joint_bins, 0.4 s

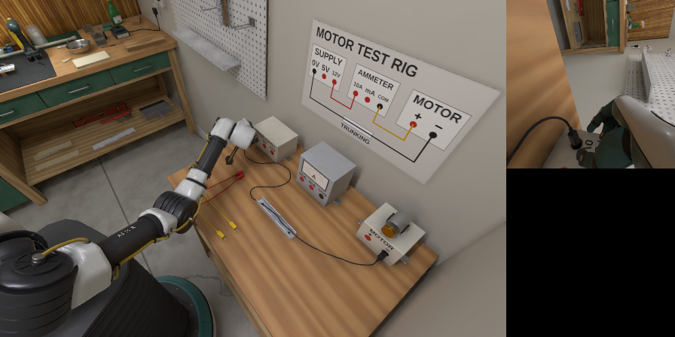R joints 53 -2 58 22 -58 -85, 761 -179 70, 64 -27 -72, 38 92 -1, 16, tips 16 26 124, 15 69 125, 7 44 72, -10 41 63, -21 39 56. Torso joints 305. Base. Camera 88 -530 767, 57 30 -76, 43 -90 -3

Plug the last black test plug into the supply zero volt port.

128 128 130 127 127 129 42 128 128 128 128 128 128 128 128 128 128 128 128 129 128 130 128 128 128 128
